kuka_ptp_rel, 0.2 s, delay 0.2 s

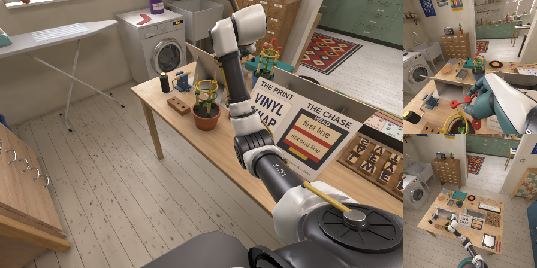R joints 51 22 95 -5 -96 78, 614 -429 394, 65 17 -74, 24 -97 0, 6, tips 15 33 124, 15 63 125, 7 45 63, -10 43 56, -22 41 51. Torso joints 371. Base. Head -27 47. Camera 75 -41 671, 59 -31 -74, -45 -89 1

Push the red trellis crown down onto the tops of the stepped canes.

PTP_REL {A1 1.07, A2 -0.59, A3 -2.14, A4 4.77, A5 2.82, A6 -4.55}
GRIP(0.0)
